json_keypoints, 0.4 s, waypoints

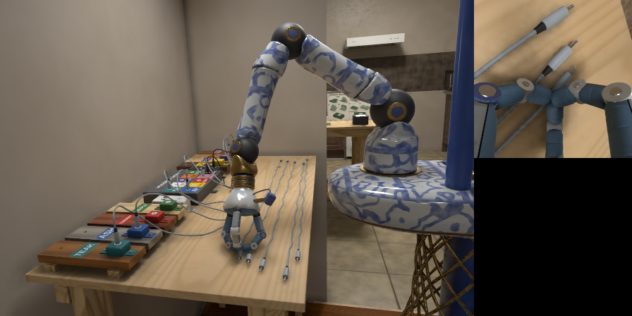R 434 310 5, -3 55 -84, 88 41 24, 2, tips 0 -11 132, 7 3 129, -7 6 132. Base. Camera 248 988 395, 25 -94 -23, -97 -24 -6
{"arm": {"points": [436.9, 244.4, 105.7, 424.2, 305.4, 2.6, 443.6, 314.5, 7.9], "thumb": [0.0, -10.7, 131.9], "index": [6.8, 2.9, 129.1], "middle": [-6.7, 6.2, 132.1]}, "base": [0.0, 0.0, 0.000]}

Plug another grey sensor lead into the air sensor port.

{"arm": {"points": [437.7, 244.3, 120.0, 425.8, 306.0, 17.3, 443.3, 314.2, 22.1], "thumb": [0.0, -6.4, 130.0], "index": [5.7, 3.1, 129.3], "middle": [-2.8, 1.3, 128.5]}, "base": [0.0, -0.1, 0.000]}
